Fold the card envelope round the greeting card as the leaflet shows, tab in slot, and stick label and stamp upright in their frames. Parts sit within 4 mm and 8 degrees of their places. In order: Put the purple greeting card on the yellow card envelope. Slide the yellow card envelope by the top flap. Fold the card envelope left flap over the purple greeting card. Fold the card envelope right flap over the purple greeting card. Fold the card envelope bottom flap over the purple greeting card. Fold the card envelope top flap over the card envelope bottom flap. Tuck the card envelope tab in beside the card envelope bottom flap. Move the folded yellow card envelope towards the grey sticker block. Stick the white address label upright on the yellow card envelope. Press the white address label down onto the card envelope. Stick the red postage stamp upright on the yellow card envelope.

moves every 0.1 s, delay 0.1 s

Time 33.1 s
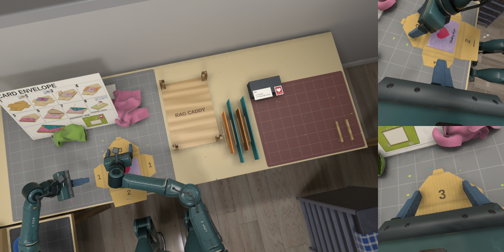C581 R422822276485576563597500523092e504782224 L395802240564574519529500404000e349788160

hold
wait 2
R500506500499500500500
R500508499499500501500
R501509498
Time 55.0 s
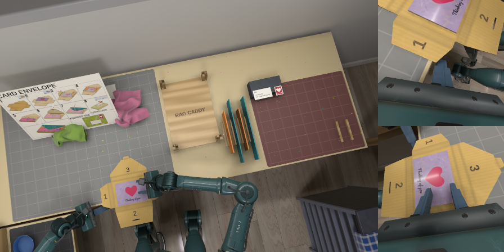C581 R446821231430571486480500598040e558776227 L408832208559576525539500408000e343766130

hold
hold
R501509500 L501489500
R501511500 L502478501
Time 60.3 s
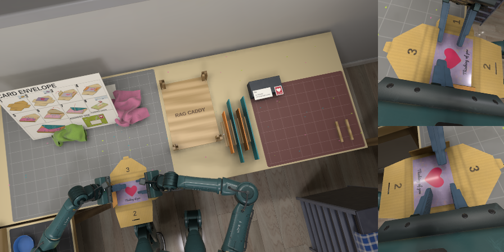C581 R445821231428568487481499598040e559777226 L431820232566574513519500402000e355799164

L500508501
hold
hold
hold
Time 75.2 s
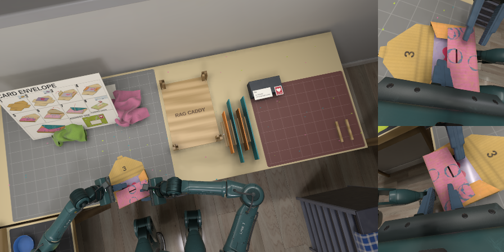C581 R451818222431570480481509598030e563773225 L431818234564573523534500406000e354797162

L492483526498494503540
L494492532498497503540
L497502533499499502540
L501512529500500502536
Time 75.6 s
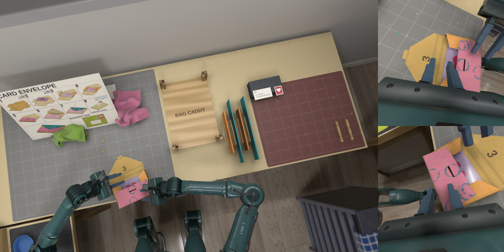C581 R451818222431570480481509598030e563773225 L428812243560576527541500409030e356796170

L504518523
L504520514500500500500
L502518506
L500516501
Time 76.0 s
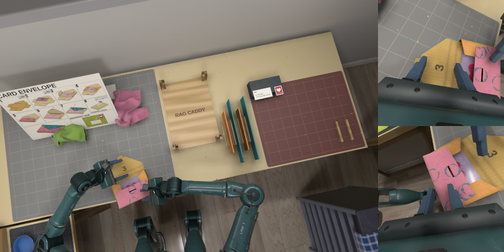C581 R451818222431570480481509598030e563773225 L429819253559577526541500409066e362799176

L500513500
L499508500
hold
hold
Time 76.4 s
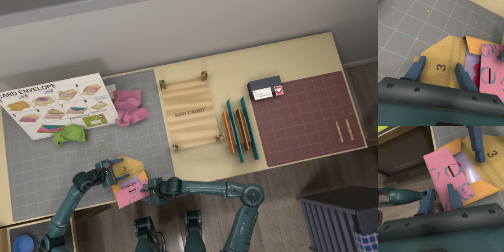C581 R451818222431570480481509598030e563773225 L430822253559576527541500409066e362800175

R500499499 L500508500
R500493499 L500509500
R499493500 L500510500
R499497501
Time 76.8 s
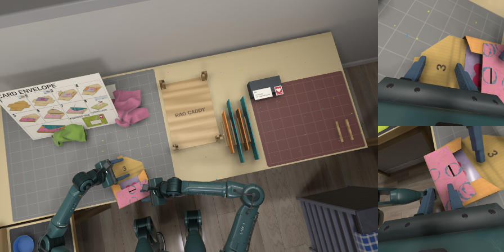C581 R451816221432570479481510598030e563772225 L430822253559576527541500409066e362800175

L501510500499501501500
L502510499499503501500
L504510499499507501500
L507510498499510501500
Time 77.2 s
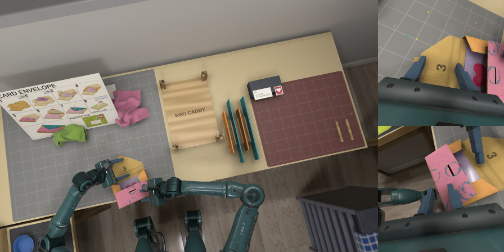C581 R451816221432570479481510598030e563772225 L430822253560575526539501408066e362800176

L509510496498511501500
L510510495498512501500
L511510495499513501500
L510510495499512501500
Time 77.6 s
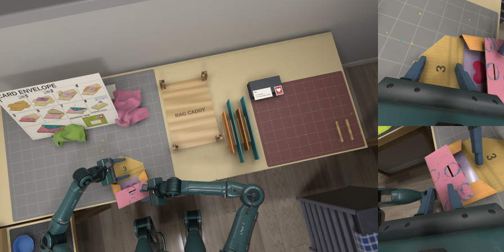C581 R451815221432570479481510598030e563772225 L432822253563576518527500404065e364800179

L508510495499509501500
L507510496499506501500
hold
hold
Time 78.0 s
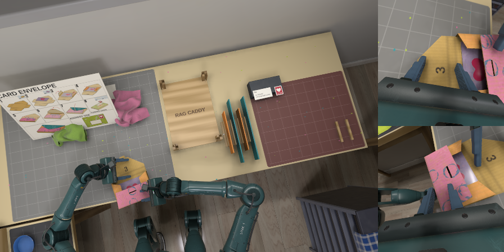C581 R451816221432570479481510598030e563772225 L433822252564576511515501401065e366800182

L504510497499501500500
hold
R500501500
R500506500 L504509497498501500500
R500510500 L504509497497501500500
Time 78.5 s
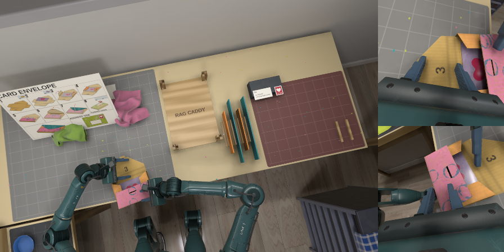C581 R451816221432570479481510598030e563772225 L434822252564576510515500401065e366800182

R500508500500501500500 L505509497498502501500
R500504499500503500500 L506509497498503501500
R499504497499505499500 L508509497498506500500
R499504496499506499500 L510509497498508500500
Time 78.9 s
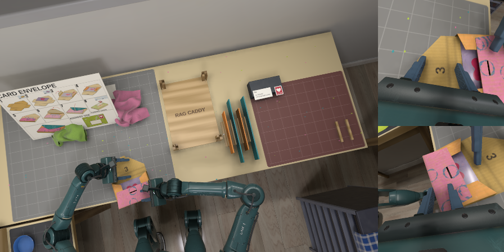C581 R451818221431570481483510598030e563773225 L434822252564576508513500401066e367800182

R499503496499507499500 L511509496498509500500
R499503495499508499500 L512509496498509500500
R498503495499508499500 L512510496498509500500
R498503496499507500500e499495501 L511510497498509500500
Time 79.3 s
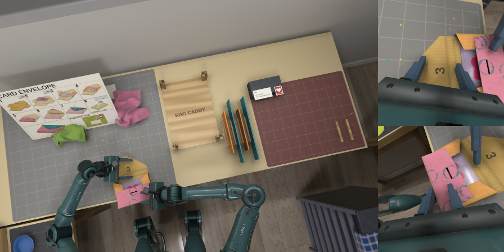C581 R451818219430570489494510599030e564771225 L437822252565576501502500400066e369799185

R498503496499505500500 L509509497498507501500
R499503497499503500500 L507509497498504501500
L506509497498503500500
hold
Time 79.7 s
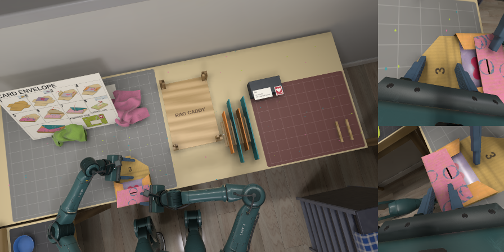C581 R450818218429570494501510600030e564769225 L439822251564577497495500400066e372799188

hold
hold
R502500502499499499500
R503497504499496499500
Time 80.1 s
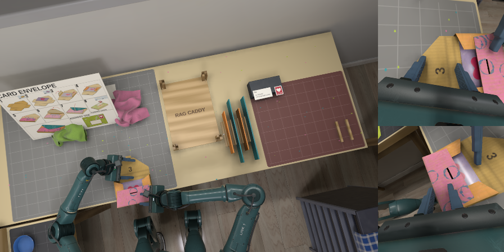C581 R450818218429570493500510599030e563769225 L439822251564576496495500400066e372799188

R506497507500492499500
R510498510500488500500
R510501510500487500500
R509503508499488500500 L504508498
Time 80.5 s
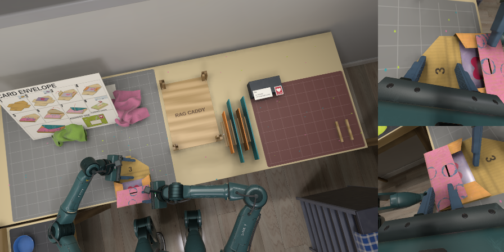C581 R453816221431570484487510599030e565769225 L439822251564576496495500400066e372799188

R505506504500493500500 L503501498
R502509502 L502493500497500501474
L499489508493496501500
L494489517489491502500
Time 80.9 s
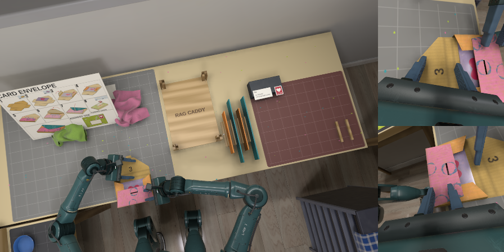C581 R455818222432570478478510597030e566772224 L440820251564577495495497400059e372799189

L492493521487490503500
L492495522487490503500
L491496523487489503500
L492497521488489503500
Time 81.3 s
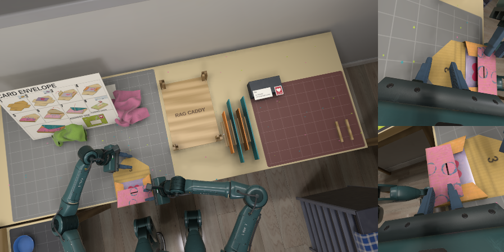C581 R455818222432570478478510597030e566773224 L436817260562578489511478403040e377793196

L495503515492493502500
L497510507496497501500
L498512503
L499509501
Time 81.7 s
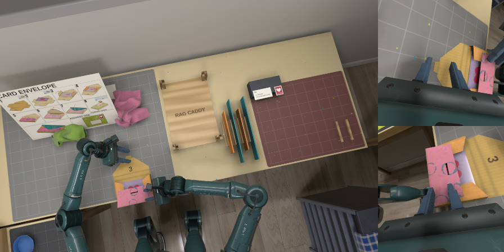C581 R455818222432570478478510597030e566773224 L434819265562578486519468407040e383789201

L500505501
hold
L500502500
hold
L500502500500499500500
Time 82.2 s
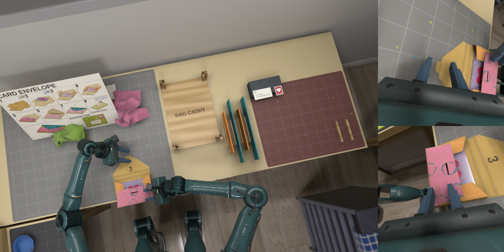C581 R455818222432570478478510597030e566773224 L434821266562578487519469407040e383790201

R501505501504500500500 L500501499
R501505500508500501500 L501500498
R501505500510501501500 L501500497
R500504500510501501500e501492500
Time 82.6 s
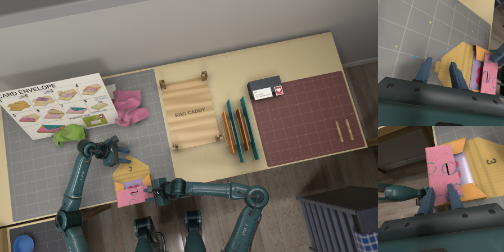C581 R455818222430570485478500598030e567771223 L435821265562578488520469407040e382791200

Re501495500 L500500499
L500500498
R500504501501500499500 L501500495
L502501493
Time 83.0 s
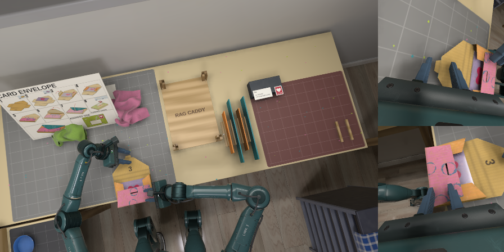C581 R455818221430570488479495598030e568770223 L435821263562578487520469407040e381791199

L502500493
L501500495
L501501497
R500504501500501499500 L501501497500500500500
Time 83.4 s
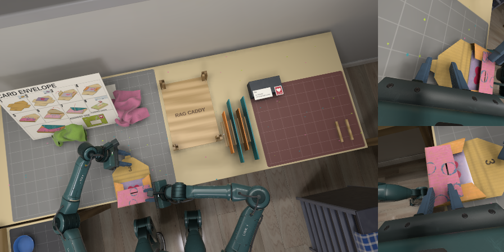C581 R455818221430570488478495597030e568770223 L435820262562578488521470407040e379792198

R500505502497501499500 L501502497506500502500
R500505502493500498500 L501503497512501503500
R500504502490500497500 L502504497514501503500
R500504501490501497500 L502504497513501503500
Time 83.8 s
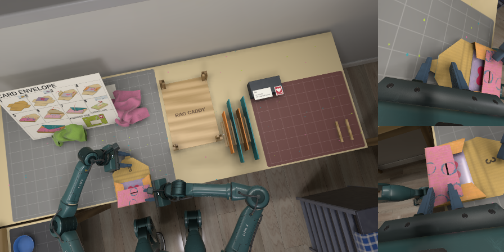C581 R455818222431570483478502598030e567771223 L435821261559581498522482404041e376793195

R500504501494501497500 L502504496512501503500e490510488
L503505495511501502500
R500505500 L503503495508501501500
L502500495506501501500
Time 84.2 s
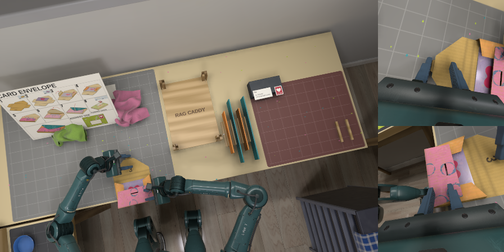C581 R455818222432570478478510597030e566773224 L435822260556582512522500402040e371796189

L501500495506500501500
L501500494505500501500
R500505500499500499500 L502501493
L503502493499501500500
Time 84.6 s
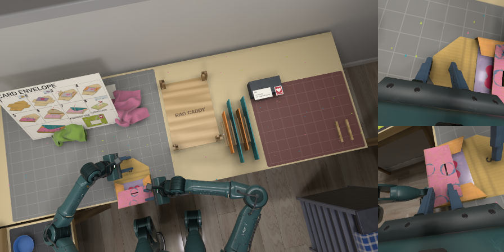C581 R455818222432570477478510597029e566773224 L436821258554582520522509403040e368797185

L503503494497501499500
L503503495496501499500
hold
hold
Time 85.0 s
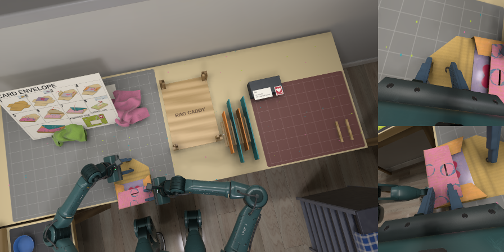C581 R455818222432570477478510597029e566773224 L436822256555582517522505403040e368798185

hold
hold
hold
L500502501
hold
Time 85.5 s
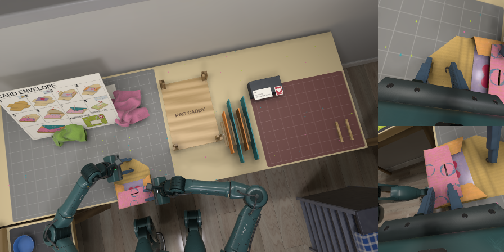C581 R455818222432570477478510597029e566773224 L436822256555582517522505403040e368798186

hold
L499500500499498500500
R500505501501501499500 L498498501497496499500
R500505501505501500500e501495500 L497495507491497498500
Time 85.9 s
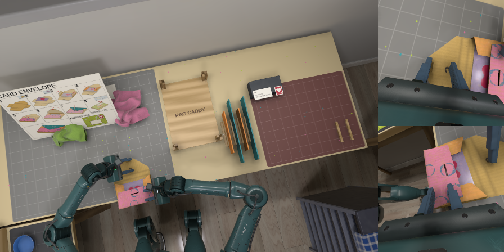C581 R455818222432570477478510597029e566773224 L436822256555582517523504403040e368798186

R500505501509501501500e501491500 L496493513485499497500
R500505501511500501500 L498494511483500496500
R500504500511500501500 L499496505484500495500
R501505500511501501500 L500496499484500496500
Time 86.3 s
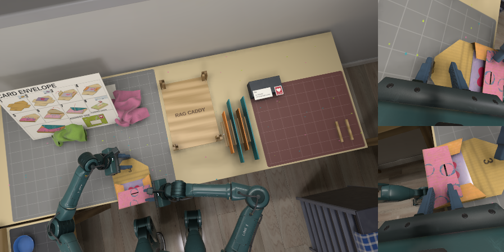C581 R455818222430570486478497598030e567770224 L435819260559581501525483405040e373795192

R501505501510501502500 L501497496485500496500
R500505501 L502499494491500498500
R500505502502500499500 L501500493
L501497494
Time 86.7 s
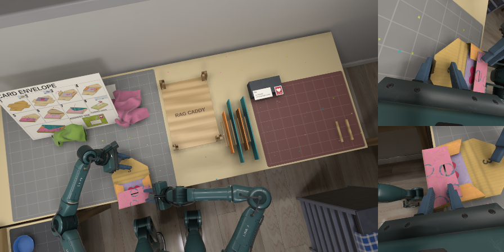C581 R455818222428569494479486597030e569769223 L436818258562577487523466409040e377793196

L501493496
L502491495
L502490494
R500505501498501499500 L503489492
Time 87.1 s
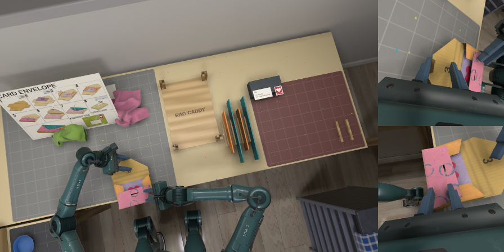C581 R455818221428569494479486597030e568768223 L436814256562577488524467409040e375792195

R500505501496501498500 L504489490
R500505501492500497500 L505489487502501500500
R500505501489500496500 L505489484505500501500
R500505501487500496500 L505491481511500503500
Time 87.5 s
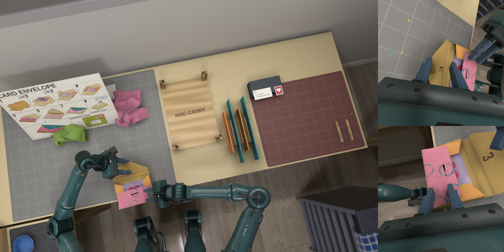C581 R455818222430570488478495598030e568769223 L437810252562578490524469408040e373792194

R500505500487500496500 L506493479516500504500
R500504499491501497500 L506495476518501504500
L507499474516501504500
L507501475511500503500
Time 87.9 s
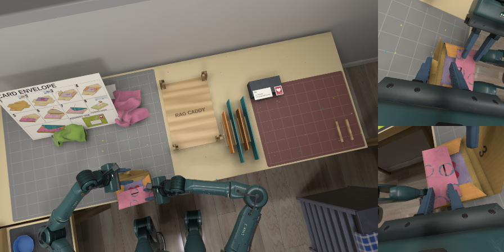C581 R455818222432570478479510597030e566771224 L440807242557582508525492404040e366792186

R501505499500500499500 L506502477505500501500
L506504478
L506507478
R500505498 L505509481
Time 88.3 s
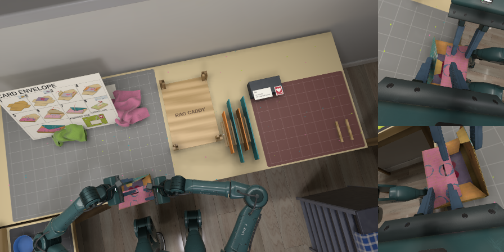C581 R455818222432570478479509597030e566771224 L442808232556582515526500403040e361794179

L504511484
L503511488
L502510493
L501509497
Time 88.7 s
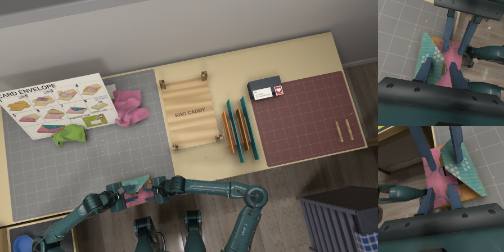C581 R455818222432570478479509597030e566771224 L444812226556582515526500403040e359795175

L501508498
hold
L500502500
hold
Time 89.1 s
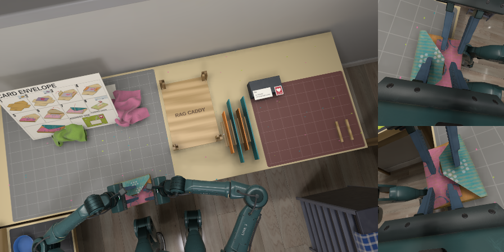C581 R455818222432570478479509597030e566771224 L444815225556582514525500403040e359796174

hold
L500501501501500500500
L499502504505500501500
L498503507508500503500
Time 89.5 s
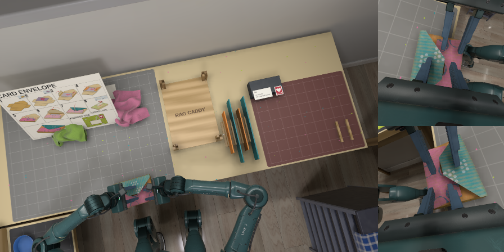C581 R455818222432570478479509597030e566771224 L444815226556582516525501403040e358796173

L498504507509500503500
L498504507507500502500
L498504506504500501500
L499503504
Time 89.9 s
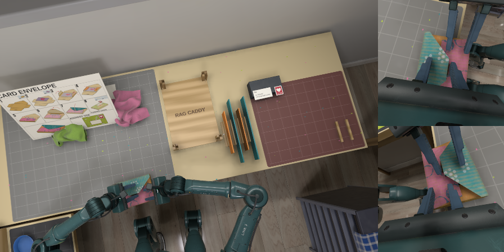C581 R455818222432570478479509597030e566771224 L443816228553581525525513404040e358797172

L499503502
L500503502
L500503501498500500500
L500502501496500499500
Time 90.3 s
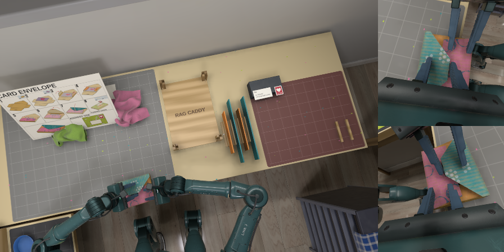C581 R455818222432570478479509597030e566771224 L443817229553581525525513404040e358797172

L500502501494500498500
L500503500492500498500
L500504499492500498500
L500505499494500499500
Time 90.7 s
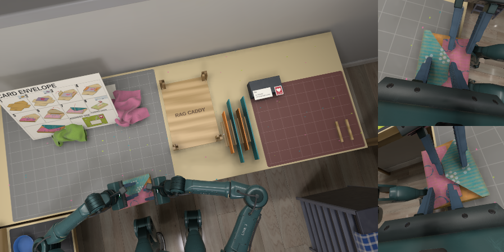C581 R455818222432570478479509597030e566771224 L443818229555582518525505403040e359797173

L500504500496500499500
hold
L500503500
hold
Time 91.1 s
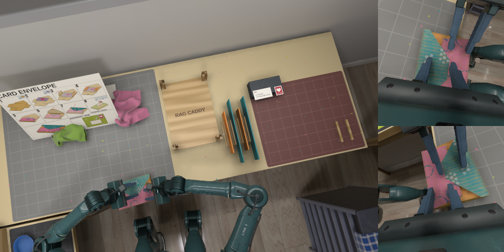C581 R455818222432570479479509597030e566771224 L443818229556582515525500403040e359797174

hold
L500495500
R500504499 L500488500
R500499499 L500482501
R501493499500499499520 L502480500500500499497
R503491498505497503500 L511479497499501493500
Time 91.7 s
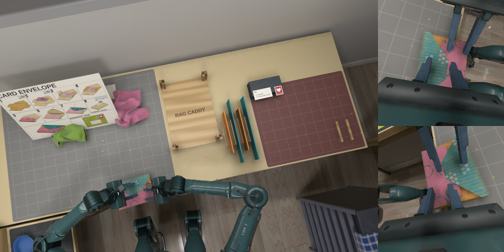C581 R455818222432570478479510597030e566771224 L443814229556582514525500403040e359796175

R506493497511495508500 L520478493497503486497
R508495496514493510500 L523477493496503482497
R508495496514493510500 L521475495496501481497
R507496497514493510500e516502490 L518474497496499481497
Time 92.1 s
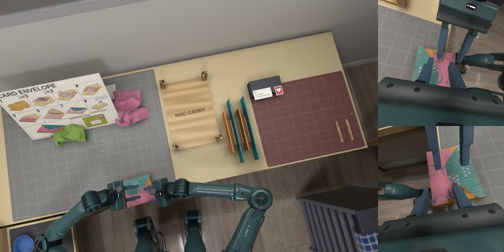C581 R457815221427567482472495596050e571771221 L450804227569572510522492403034e361797177

R508497497515494510500e519502488 L515472499496497481497
R509499498516496509500 L512472502496496481497
R510500498516497509500 L510471505496495482497
R509501498515497509500 L506472508495493483497
